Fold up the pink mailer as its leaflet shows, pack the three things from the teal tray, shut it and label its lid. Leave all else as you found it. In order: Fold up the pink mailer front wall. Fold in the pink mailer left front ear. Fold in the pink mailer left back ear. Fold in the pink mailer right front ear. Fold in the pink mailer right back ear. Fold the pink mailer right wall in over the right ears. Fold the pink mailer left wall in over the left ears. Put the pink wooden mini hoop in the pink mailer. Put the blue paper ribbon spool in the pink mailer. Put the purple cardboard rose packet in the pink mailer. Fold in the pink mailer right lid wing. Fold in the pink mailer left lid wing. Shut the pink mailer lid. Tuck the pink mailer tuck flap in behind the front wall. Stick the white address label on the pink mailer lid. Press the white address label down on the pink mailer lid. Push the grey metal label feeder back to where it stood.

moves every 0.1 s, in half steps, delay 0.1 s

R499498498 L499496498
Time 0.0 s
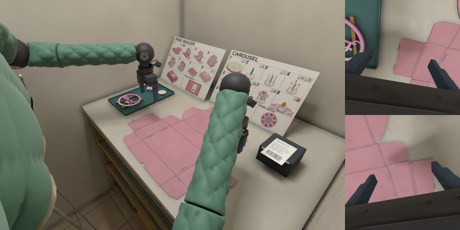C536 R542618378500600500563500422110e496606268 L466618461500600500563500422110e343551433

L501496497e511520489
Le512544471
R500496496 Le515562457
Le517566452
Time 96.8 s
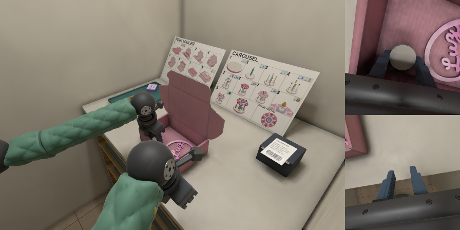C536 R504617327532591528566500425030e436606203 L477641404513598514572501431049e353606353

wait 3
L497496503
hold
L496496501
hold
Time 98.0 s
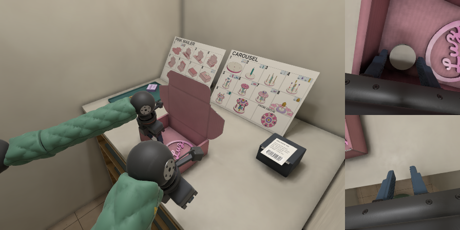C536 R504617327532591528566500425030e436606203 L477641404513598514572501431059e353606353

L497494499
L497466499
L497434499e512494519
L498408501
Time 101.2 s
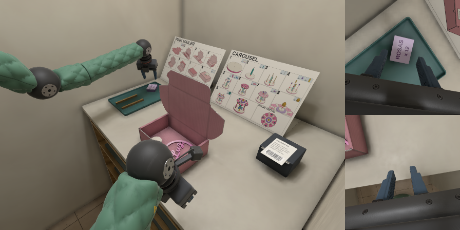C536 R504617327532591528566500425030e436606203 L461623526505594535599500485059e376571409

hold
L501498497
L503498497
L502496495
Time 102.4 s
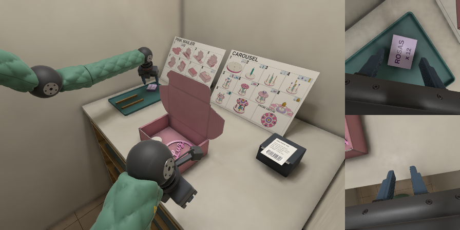C536 R504617328532591528566500425030e436606203 L461635527505594534599500485071e379570409

L499532496
L499516496
hold
hold
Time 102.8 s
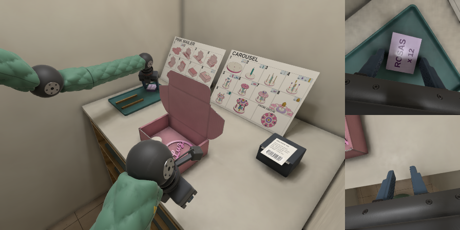C536 R504617327532591528566500425030e436606203 L461640526505594534599500485071e380569409

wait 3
L499494496
L497492497
hold
hold
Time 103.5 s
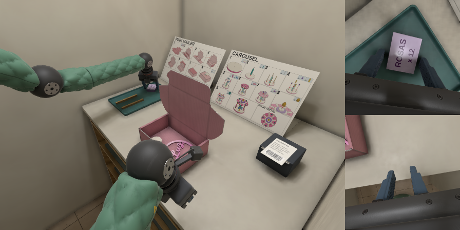C536 R504617327532591528566500425030e436606203 L461640526505594534599500485071e379569409

hold
L500496496500500500497
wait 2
L499494498500500500497
hold
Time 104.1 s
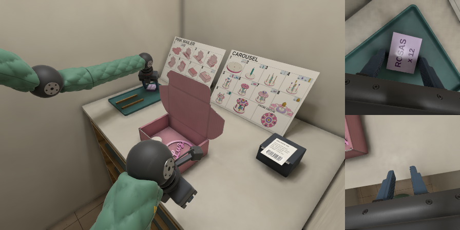C536 R504617327532591528566500425030e436606203 L461640526505594534599500485065e380569409

L499494496502500499497
hold
L499496496500500500497
hold
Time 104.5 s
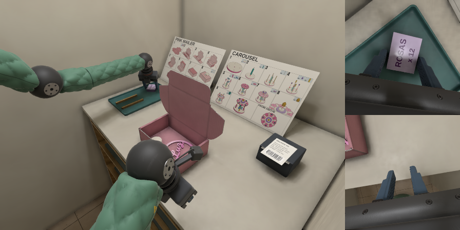C536 R504617327532591528566500425030e436606203 L461640526505594535599500485059e379570409

L499494498500500500497
hold
L499494496500500500497
hold
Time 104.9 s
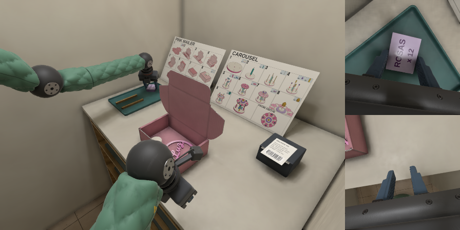C536 R504617327532591528566500425030e436606203 L461640527505594534599500485055e379569409

hold
hold
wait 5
L499480496
L500452496
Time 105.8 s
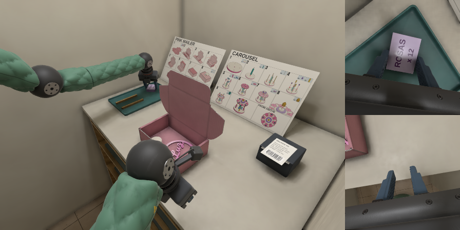C536 R504617327532591528566500425030e436606203 L461639526505594534599500485054e379570409

L499430486500502500500
L499424464500504500500
L497430439500506500500
L498436419500510500500
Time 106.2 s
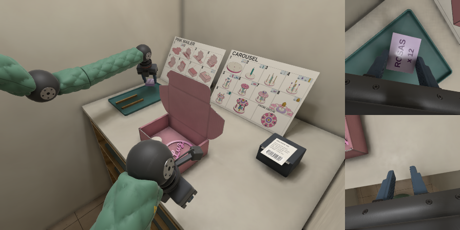C536 R504617327532591528566500425030e436606203 L461625520506594534598500482054e374575405

L494444405501514502500
L494452399501518502500e457542463
L495462396500520500500
L494470395500524500500
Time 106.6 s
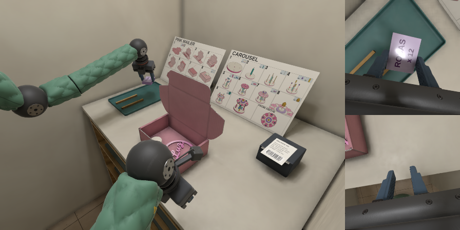C536 R504617327532591528566500425030e436606203 L460615500510593534595500470054e363586396

L494476393498528501500
L494480388498532501500
L493484391500532500500
L493486391500532500500
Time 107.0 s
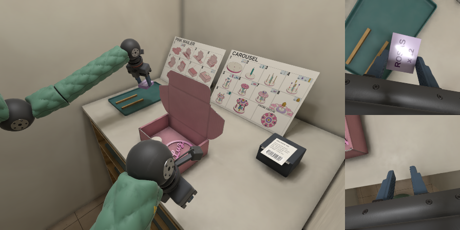C536 R504617327532591528566500425030e436606203 L459611478517593531587500451054e352593387

L496488387498532501500
L504490386498532501500
L513496387500530500500
L523500392500526500500
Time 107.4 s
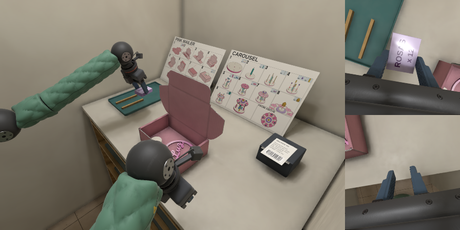C536 R504617327532591528566500425030e436606203 L459609455523594526574501432054e343598379

L534504398498522501500
L548508399498520501500
L558512408500514500500
L565516416500510500500
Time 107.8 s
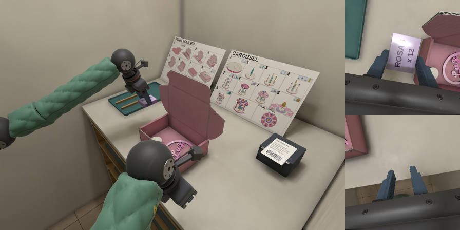C536 R504617327532591528566500425030e436606203 L469611434526594523564501423054e345601373

L569518420500508500500
L572518422499508498500
L564526429499506498500
L555544437500504500500
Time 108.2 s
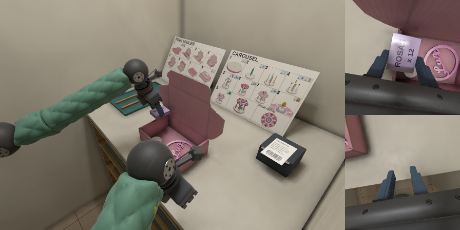C536 R504617327532591528566500425030e436606203 L484616419528594521559500420054e355602366

L537562457500504500500
L514574481
L500574496
L496564501
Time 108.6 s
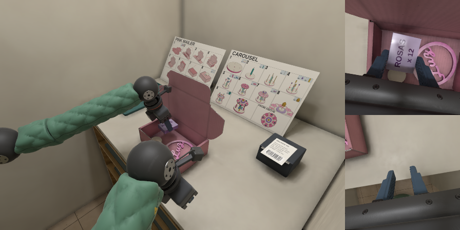C536 R505617327532591528566500425030e436606203 L489631413528594521558501419054e356604362

L496548501
L498534501
L497522499
hold
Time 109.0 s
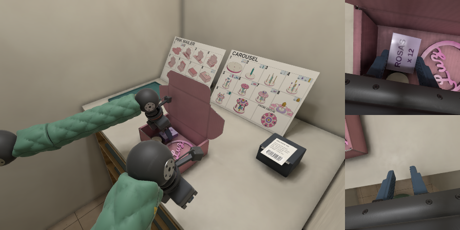C536 R504617327532591528566500425030e436606203 L489640413528594520558500419054e355604360

L497500499
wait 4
L499498503
L497500503
hold
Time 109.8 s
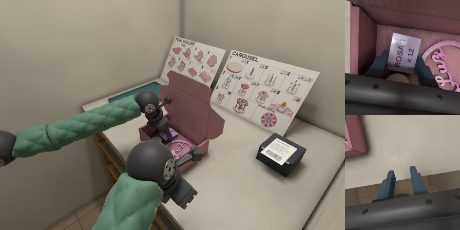C536 R504617327532591528566500425030e436606203 L489640413528594520558500419054e355604360

hold
hold
R522472534514494503496 L497500499500500500510
R548448567527488504500 L497494499
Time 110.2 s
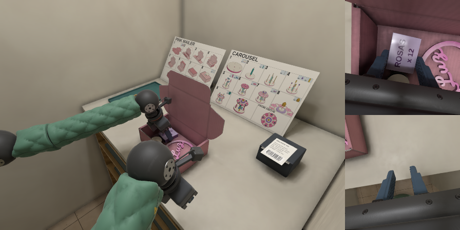C536 R506615329530590531567503426030e437606205 L489640413528594520558500419054e355604360

R567440585534484504500 L498466501
R569450587533484502500 L500432500
R574466582532486498500 L499404498
R578478581531486496500 L493392494
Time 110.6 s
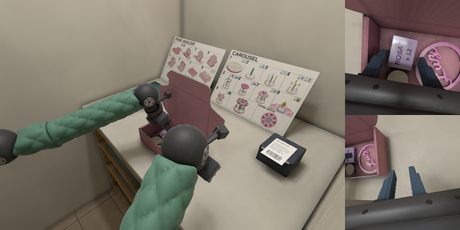C536 R521606348524580554575520437026e447605215 L489629413528594520558500419064e356603362

R581488578528488495500 L477394481
R578492572526490494500 L458410470501498497500
R549496547516494496500 L435448472509496490500
R517496517 L419488481516492481500
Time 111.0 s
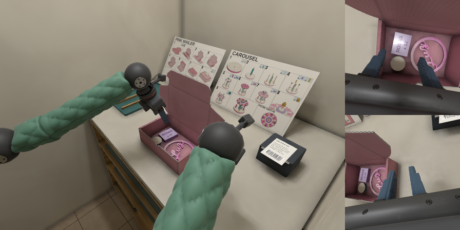C536 R536605362522570568580528446026e456602223 L481611409531592523559500419064e351604361

L409520489520490475500
R495496498501500497500 L415532497521490472500
L434544507520492475500
L456552513516492481500
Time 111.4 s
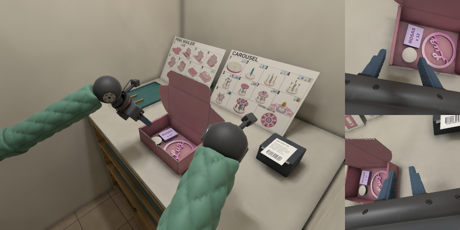C536 R536604362522569569580527447026e456602223 L464617408545581538564500424064e324608351

L488550520508496488500
L512546523504498494500
L523542525e521498515
L523536519
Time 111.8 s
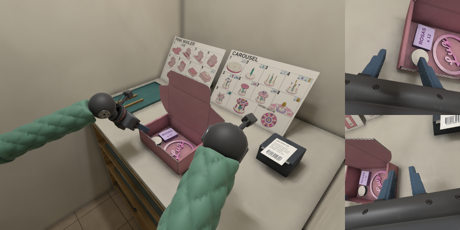C536 R536605362522569569580527446026e456602224 L465628413548577543566500425064e321608349

L513520510
hold
L497496499
hold
